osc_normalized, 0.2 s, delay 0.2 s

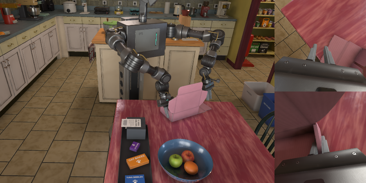R 579 -83 26, 54 -2 -84, -4 -100 0, 9. L 557 307 49, 33 9 -94, 22 -98 -2, 24. Base. Camera 1457 -845 832, -76 44 -48, 49 87 3

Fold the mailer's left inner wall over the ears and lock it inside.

[0.000, 0.000, 0.000, 0.000, 0.000, 0.000, 1.00, 0.000, -0.031, -0.020, 0.000, 0.000, 0.000, 0.56, 0.000, 0.000, 0.000]
